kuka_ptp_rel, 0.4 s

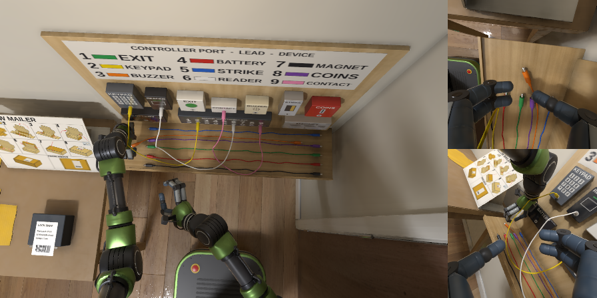R joints -39 -1 103 33 -59 19, 498 189 174, 75 63 -21, 57 -44 69, 48, tips 0 -33 130, 12 32 131, -12 32 131. L joints 14 23 73 10 -57 165, 665 346 55, 0 0 -100, 100 1 0, 27, tips 0 23 130, 12 -21 130, -12 -22 130. Torso joints 691. Base. Camera 394 -37 1268, 22 3 -98, 5 -100 -2

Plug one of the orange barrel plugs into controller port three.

R: PTP_REL {A1 -0.02, A2 -0.04, A3 0.06, A4 -0.03, A5 0.01, A6 0.02}
L: PTP_REL {A1 -0.34, A2 1.79, A3 -7.39, A4 -2.63, A5 6.01, A6 3.32}
L: GRIP(29.1)
